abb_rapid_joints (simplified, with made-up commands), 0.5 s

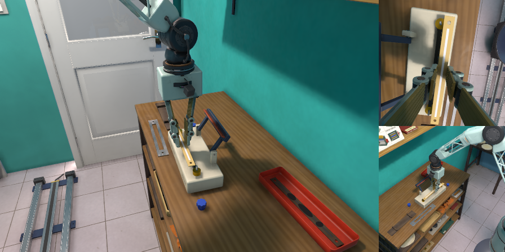R joints -11 29 106 0 44 -77, 735 132 118, 0 0 -100, -100 5 0, 21. Torso joints 25. Camera 540 -580 613, 25 82 -52, 95 -31 -2
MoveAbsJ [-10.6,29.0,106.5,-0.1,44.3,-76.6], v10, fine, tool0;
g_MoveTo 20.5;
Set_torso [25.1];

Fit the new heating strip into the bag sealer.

MoveAbsJ [-10.4,29.8,105.3,-0.2,44.8,-76.7], v10, fine, tool0;
g_MoveTo 16.0;
